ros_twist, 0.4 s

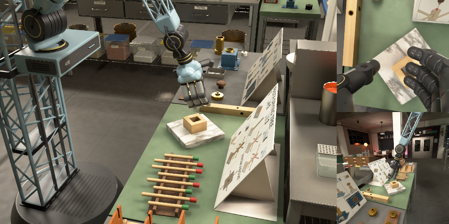R 714 42 148, 33 13 -93, 11 -99 -10, 45, tips 0 -35 176, 30 33 178, 0 33 178, -30 33 178. Camera 1030 -1270 872, -29 81 -50, 95 32 -2

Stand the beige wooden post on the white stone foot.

twist: {linear: {x: 0.129, y: 0.195, z: -0.055}, angular: {x: -0.14, y: 0.64, z: -0.04}}
gripper: {position: 0.046}
thumb: {thumb_x: 0.000, thumb_y: 0.000, thumb_z: 0.000}
index: {index_x: 0.000, index_y: 0.000, index_z: 0.000}
middle: {middle_x: 0.000, middle_y: 0.000, middle_z: 0.000}
ring: {ring_x: 0.000, ring_y: 0.000, ring_z: 0.000}
